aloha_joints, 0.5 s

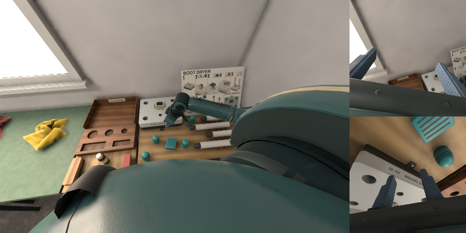R joints 23 47 -41 110 44 -76 17, 444 -223 888, 30 14 -94, -45 89 -1, 45. L joints 69 39 -12 133 -115 88 9, 424 144 1419, 80 -57 -18, -59 -71 -38, 110. Torso joints 496. Base. Head -32 50. Camera 95 -40 1419, 54 -33 -77, -52 -85 0
[1.199, 0.675, -0.208, 2.324, -2.005, 1.529, 0.163, 1.00, 0.407, 0.813, -0.724, 1.927, 0.765, -1.335, 0.294, 0.41, 0.496, 0.000, 0.000, 0.000, -0.552, 0.880]

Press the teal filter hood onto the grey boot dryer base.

[1.200, 0.675, -0.209, 2.324, -2.006, 1.529, 0.164, 1.00, 0.259, 0.944, -0.816, 2.052, 0.808, -1.154, -0.017, 0.41, 0.496, 0.000, 0.000, 0.000, -0.552, 0.880]
